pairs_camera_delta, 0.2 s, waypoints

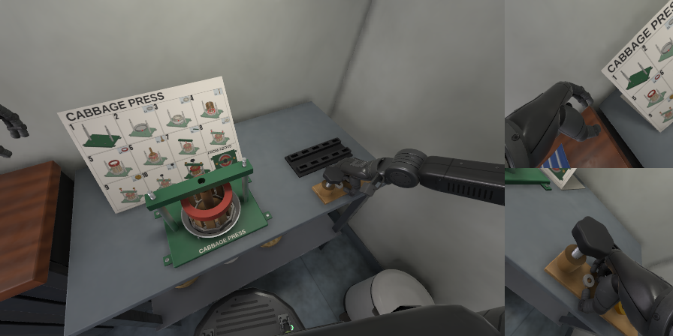R 283 58 681, -2 61 79, -58 -65 49, 22, tips 16 21 106, 17 72 108, 6 44 74, -10 40 66, -21 39 60. L -520 -57 446, 0 62 78, 23 76 -61, 45, tips 16 -17 125, 24 -77 126, 7 -77 126, -10 -40 66, -22 -39 59. Base. Head -9 49. Camera 574, 1 -62 -78

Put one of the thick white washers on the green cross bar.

R: position x=+1 y=+2 z=+1 rotation rx=-0.1 ry=+0.1 rz=+0.0 grip=-5 thumb thumb_x=+0 thumb_y=+4 thumb_z=+0 index index_x=+0 index_y=-4 index_z=+0 middle middle_x=+0 middle_y=+0 middle_z=+0 ring ring_x=+0 ring_y=+0 ring_z=-1 little little_x=+0 little_y=+0 little_z=+0 | L: position x=+0 y=+0 z=+0 thumb thumb_x=+0 thumb_y=+0 thumb_z=+0 index index_x=+0 index_y=+0 index_z=+0 middle middle_x=+0 middle_y=+0 middle_z=+0 ring ring_x=+0 ring_y=+0 ring_z=+0 little little_x=+0 little_y=+0 little_z=+0 | base forward=+0 left=+0 turn_left=+0.0
